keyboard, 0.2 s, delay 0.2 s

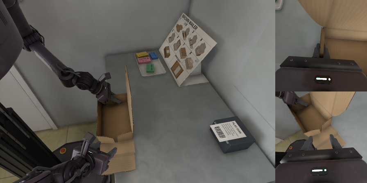R -131 568 271, 28 68 68, 93 -2 -37, 59. L -116 631 566, 65 75 10, 15 0 -99, 9. Base. Camera 1456, -2 71 71, 100 2 0

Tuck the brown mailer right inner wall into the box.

R> a3 f5 s11 e11 x4 L> x9
